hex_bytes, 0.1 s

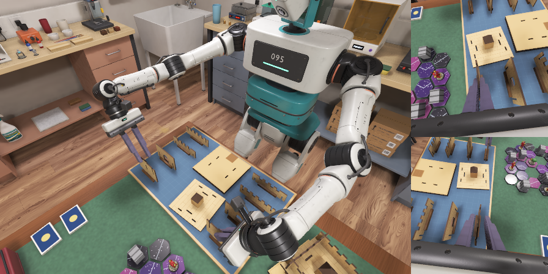R -236 599 512, 37 86 -36, -70 0 -72, 25. L 33 653 250, -38 85 36, 70 1 72, 4. Base. Camera 730, -1 70 71, 100 2 0

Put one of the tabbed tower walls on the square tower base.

800800800800800800CD284880178E8247F17C3FFF800800800
